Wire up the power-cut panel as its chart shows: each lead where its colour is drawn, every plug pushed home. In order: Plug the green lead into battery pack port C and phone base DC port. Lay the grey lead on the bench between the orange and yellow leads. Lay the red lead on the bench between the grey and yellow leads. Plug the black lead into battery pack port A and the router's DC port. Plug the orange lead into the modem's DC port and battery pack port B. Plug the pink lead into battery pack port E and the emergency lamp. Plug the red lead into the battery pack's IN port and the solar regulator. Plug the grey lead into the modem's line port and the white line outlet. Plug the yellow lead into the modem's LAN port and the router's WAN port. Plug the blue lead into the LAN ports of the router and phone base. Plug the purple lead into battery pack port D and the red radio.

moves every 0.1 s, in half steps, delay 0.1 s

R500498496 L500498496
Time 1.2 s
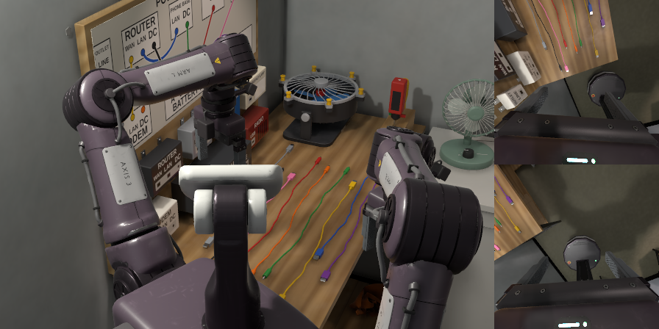C530 R562689489500600500565500424110e548609404 L484685563500600500565500424110e439618502

R500496496 L500494496
R500488496e500490506 L500486496e504490504
R500476496e502478506 L498476496e502478504
R498466496e502468506 L498466496e502466504
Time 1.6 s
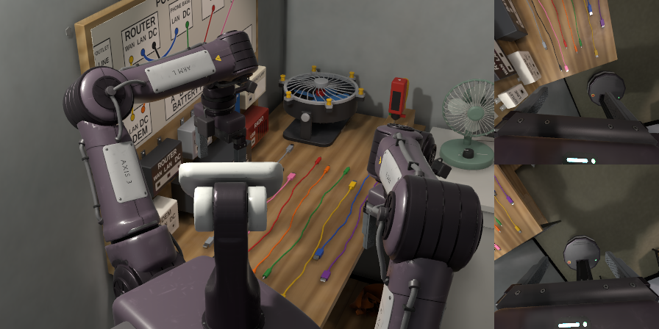C530 R562687489500600500565500424110e548608404 L484683563500600500565500424110e439617502

R498458496e500462506 L500458496e506460502
R500448498e498460504 L500448496e510456500
R500450498e498460504 L500448498e510456500
R500454496e498460504 L500452498e508458502
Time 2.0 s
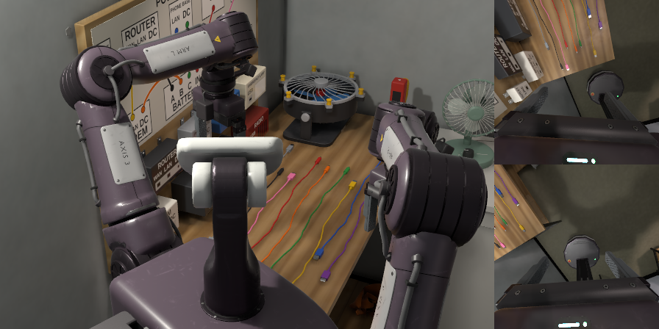C530 R562677489500600500565500424110e547600403 L484673563500600500565500424110e439609502

R500456496e500462506 L500456496e506460504
R500460496e502462506 L500460496e504462504
R500460496e502462506 L500460496e504460504
R500458496e500462506 L498458496e504460504
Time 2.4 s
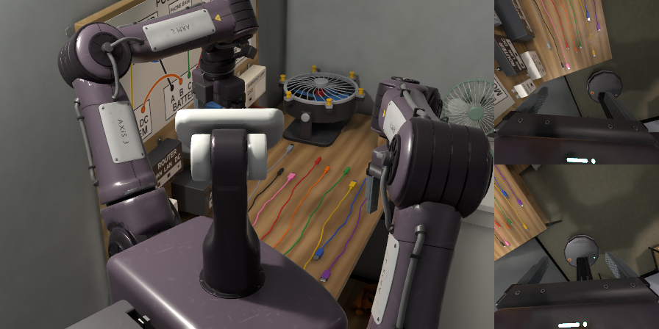C530 R562668489500600500565500424110e547591403 L484664563500600500565500424110e440599502

R500460498e500462506 L500458496e504460504
R500460496e502462506 L500458496e504460504
R500458496e502462506 L500458496e504460504
R498458496e500462506 L500458496e504460504
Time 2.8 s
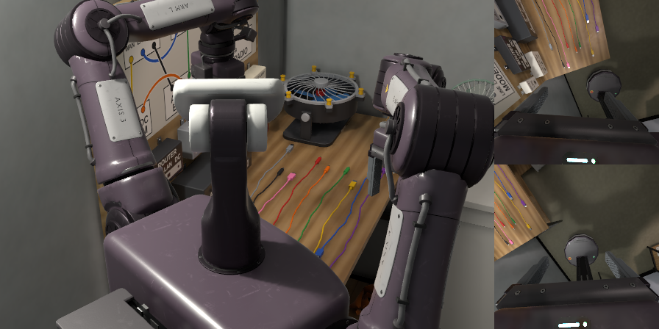C530 R562659489500600500565500424110e547582403 L484655563500600500565500424110e440590502

R498458496e500462506 L500456496e506460502
R500460496e500462506 L498458496e506460504
R500458496e500462506 L498458496e506460504
R500458496e500462506 L500458496e506460504
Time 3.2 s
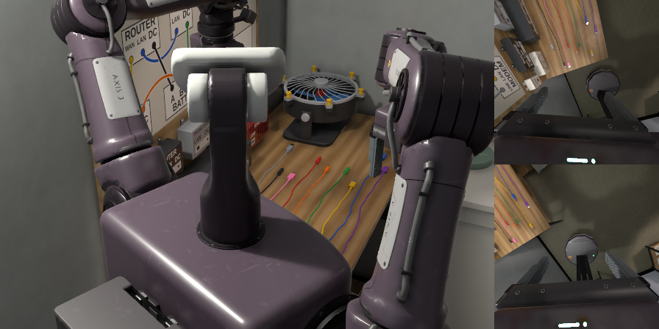C530 R562650489500600500565500424110e547573403 L484646563500600500565500424110e440581501

R500460496e502462506 L500460496e504462504
R500464496e502462508 L500464496e502462506
R500472496e506464510 L500470496e498466508
R500484496e504478508 L500482496e500478508
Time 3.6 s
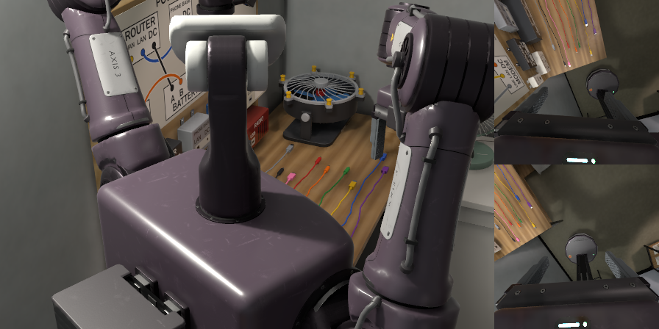C530 R562642489500600500565500424110e547564403 L484638563500600500565500424110e439572502

hold
hold
R500496496
hold
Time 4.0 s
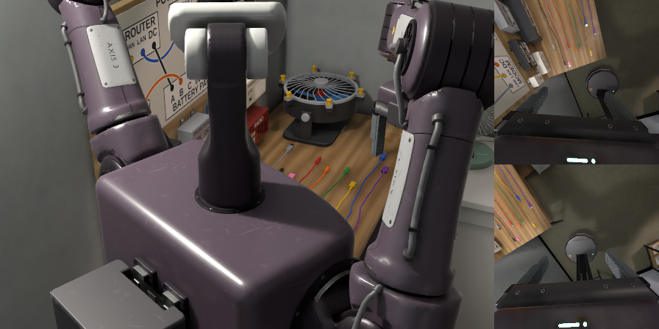C530 R562641489500600500565500424110e548561404 L484637563500600500565500424110e439570502

L498496496
hold
B502498503
B505494508
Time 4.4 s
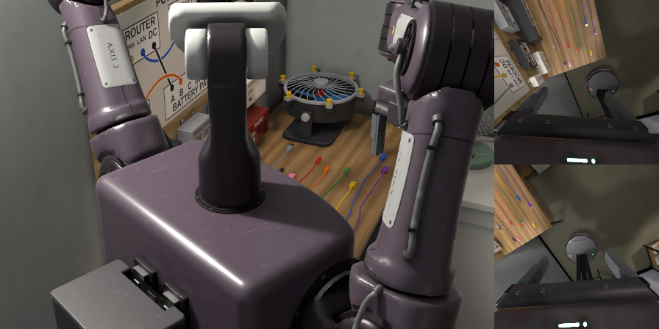C530 R562641489500600500565500424110e548561403 L484637563500600500565500424110e439570502

B508490514
B511487518
B514484523
B517481527
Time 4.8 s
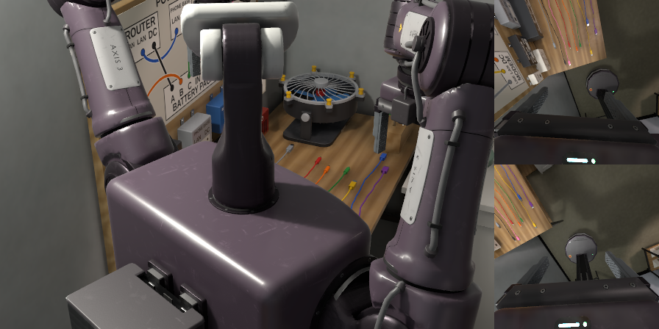C530 R564641491500600500569500427110e553561405 L483637562500600500569500427110e440570500

B520477532
R498498498 B523474537
B526472542
B528469546
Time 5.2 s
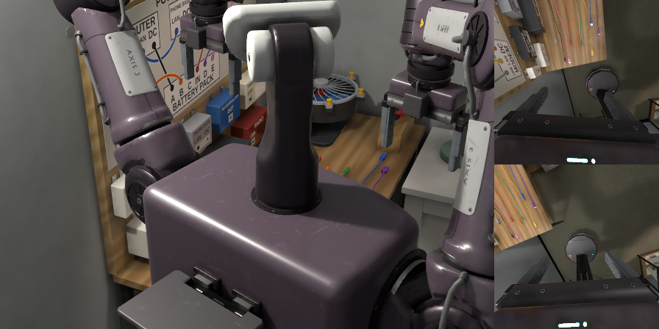C530 R569641498500600500576500435110e566561410 L481637560500600500576500435110e445570493

B531466549
B534464553
B536461557
B538459560
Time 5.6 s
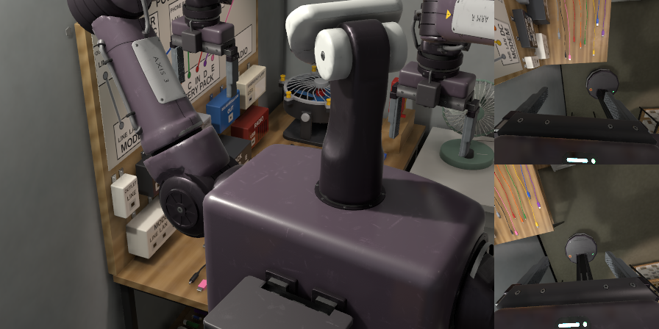C530 R574641507500600500584500446110e585561421 L478637556500600500584500446110e452570485

B540457563
B542455567
B544454570
B546452572
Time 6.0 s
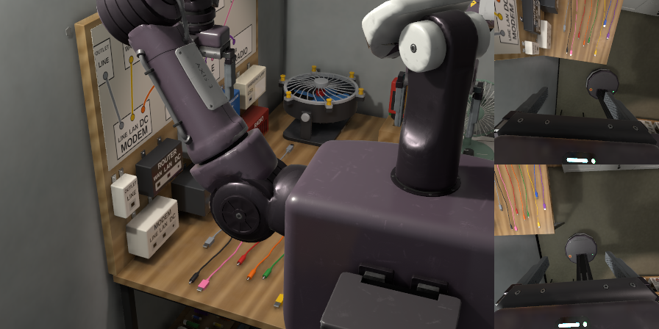C530 R580641522500600500594500466110e606561439 L476637550500600500594500466110e464570476

B547451573
B548450575
B550448577
B551447579
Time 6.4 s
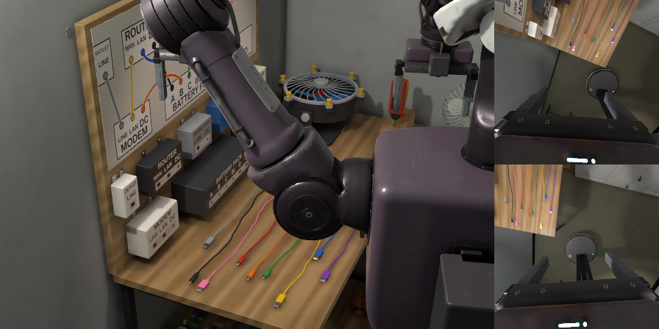C530 R582641540500600500599500488110e626561464 L474637543500600500599500488110e480570468

B551447580
B551447580
B552447580
B552447580
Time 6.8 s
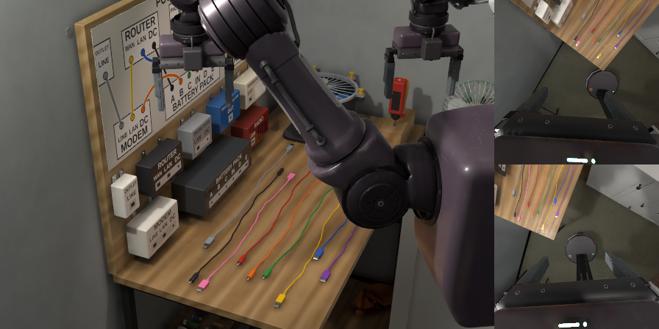C530 R580641558500600500599500512110e641561496 L475637535500600500599500512110e498570464

B551447580
B551447579
B550448578
B549448577
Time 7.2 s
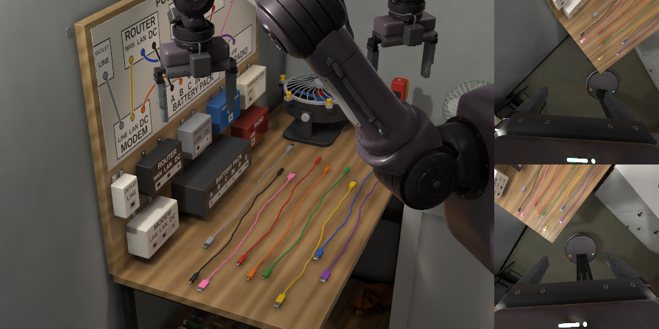C530 R573641576500600500593500536110e648561530 L477637528500600500593500536110e517570464

B548450575
B547451573
B546452571
B544453569
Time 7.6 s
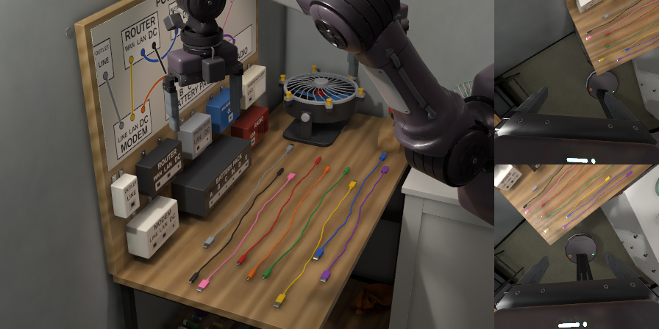C530 R563641591500600500582500557110e647561563 L481637522500600500583500556110e534570469

B542456566
B540458563
B538460560
B536461557
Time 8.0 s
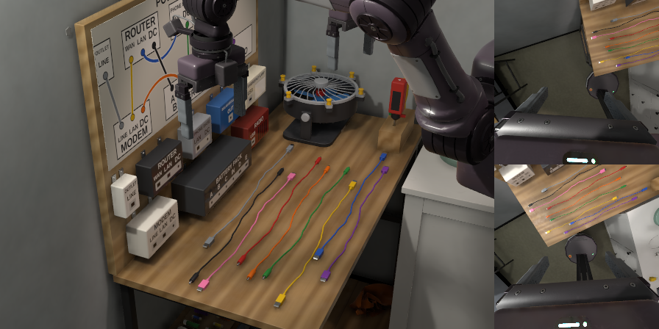C530 R552641601500600500569500572110e639561592 L485637517500600500570500572110e548570476

B533464553
B530466549
B528469545
B525472541
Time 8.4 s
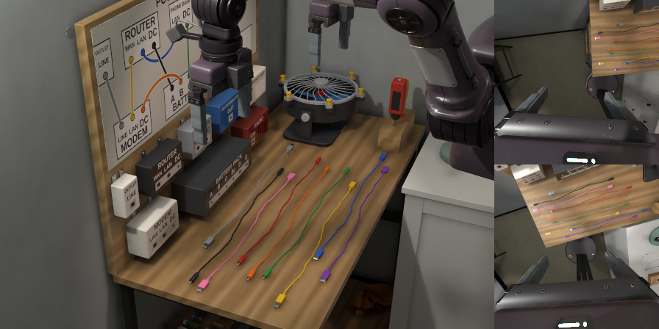C530 R542641608500600500557500582110e629561613 L489637514500600500557500582110e558570484

B522475536
B519478532
B517481527
B514485522
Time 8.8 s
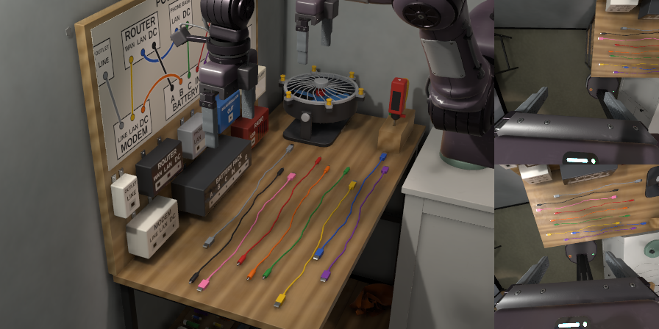C530 R534641611500600500548500588110e620561627 L492637512500600500548500588110e565570491

B511488517
B507491513
B504495508
hold
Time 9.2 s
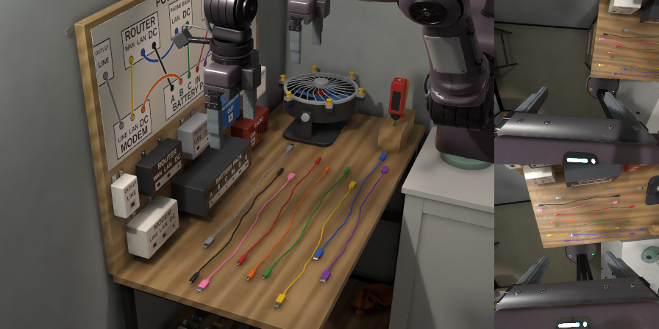C530 R531641613500600500544500590110e615561633 L493637512500600500544500590110e567570494

hold
hold
hold
hold
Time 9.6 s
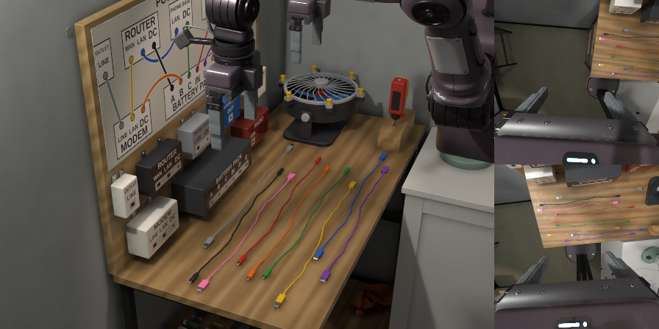C530 R531641612500600500543500590110e614561633 L493637511500600500543500590110e567570494

hold
hold
hold
hold
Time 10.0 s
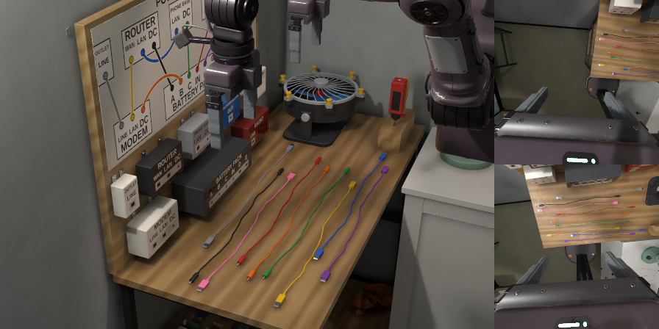C530 R531641613500600500543500590110e614561633 L493637512500600500544500590110e567570494

hold
L503500499
L499506497501502503500
L495512491503504503500
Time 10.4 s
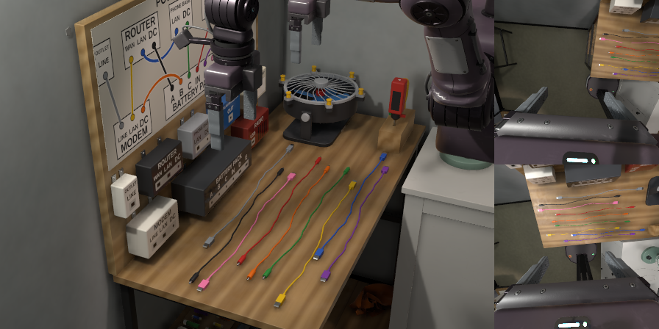C530 R531641612500600500543500590110e614561633 L493637511500600500544500590110e567570494

L494520484504504506500
L488528482505506509500
L486536483507508510500e502524466
L481544487508510512500e504528462
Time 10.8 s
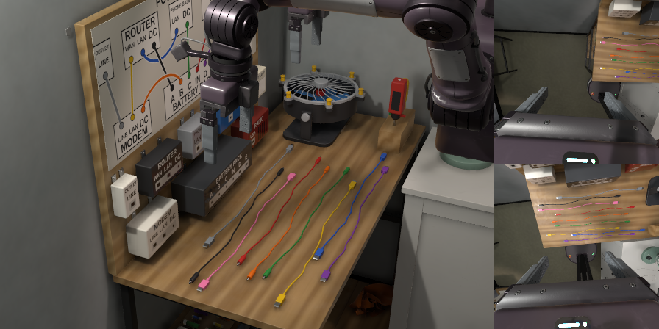C530 R531641612500600500543500590110e614561633 L490643508495600504548499588110e568573488

L477550497511512516500e502538455
L473556508513514519500e501550448
L470560519516514522500e497558446
L466562537522514525500e497566448
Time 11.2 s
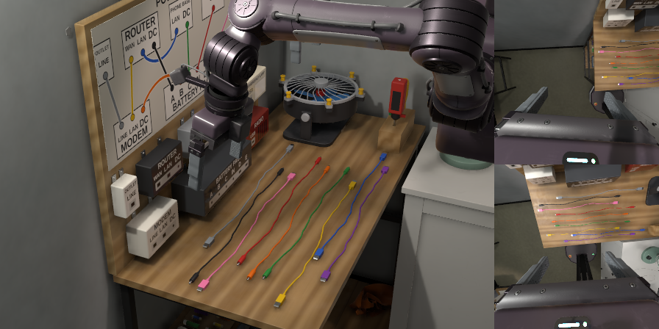C530 R531641612500600500543500590110e614561633 L484655508484598514556497583110e569582478

L464560561525514527500e494576449
L465554585528512530500e487584455
L465544609532512532500e482588461
L467536623536510533500
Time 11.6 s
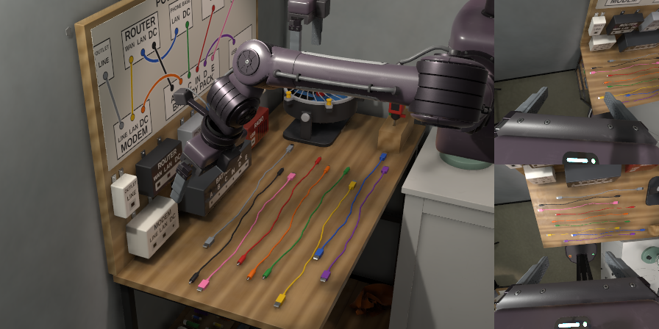C530 R531641612500600500543500590110e614561633 L476667519469590532564494577110e568598467

L468538628534504532500
L469548620534494528500
L471564601532484523500
L478574584527476518500
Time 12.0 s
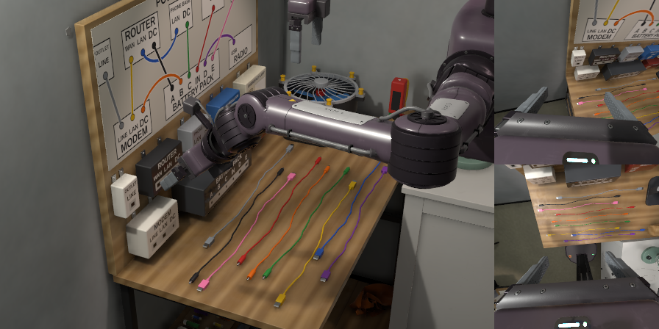C530 R531641612500600500543500590110e614561634 L467678549450567555566490574110e561618463

L485580568525468513500
L493582550521462507500
L502584531514460504500
L506584516506458501500
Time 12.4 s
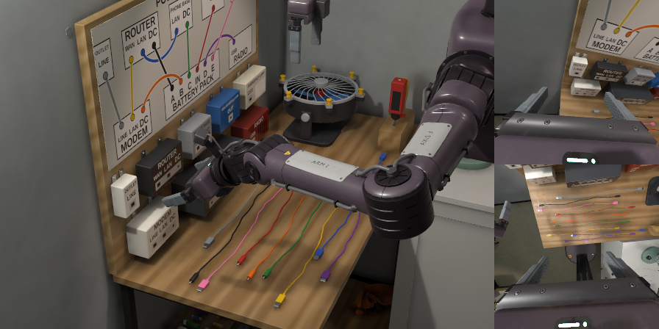C530 R530641612500600500543500590110e614561633 L464696563432554550548481586110e555641466

L510584502500456496500e506606536
L519582497495458491500e511600540
L531582494490462487500e514588543
L542578494488464484500e516580544
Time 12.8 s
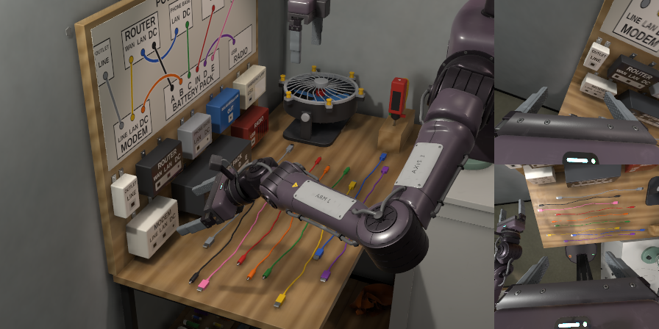C530 R531641612500600500543500590110e614561633 L466714564422557526518480596110e556663473

L549572498488468482500e517572545
L556566501489472480500e520564544
L563560501489474480500e518556543
L562552503489478480500e517548540
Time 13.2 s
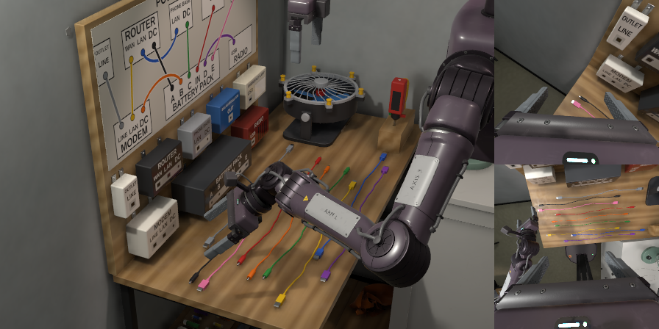C530 R531641612500600500543500590110e614561633 L477730563428570503492488599110e560678482

L559542506491482481500
L554534506493486482500
L546526505494488484500
L537520505495492487500
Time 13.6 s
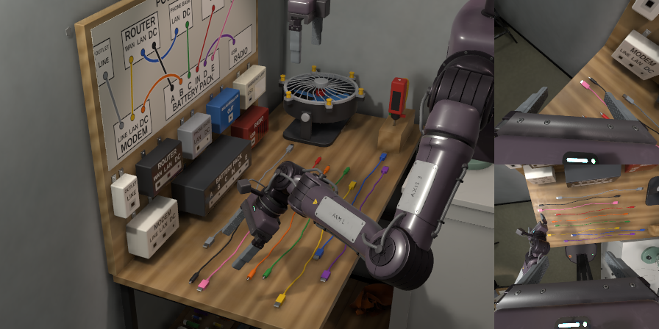C530 R531641612500600500543500590110e614561633 L489739564439579490479496598110e564686489

L526512505495494491500
L516506503
hold
hold
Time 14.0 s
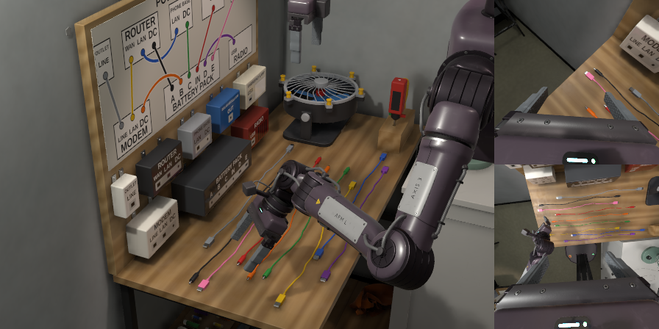C530 R531641612500600500543500590110e614561633 L494742565444582486475500597110e565689492

hold
hold
hold
L505496502
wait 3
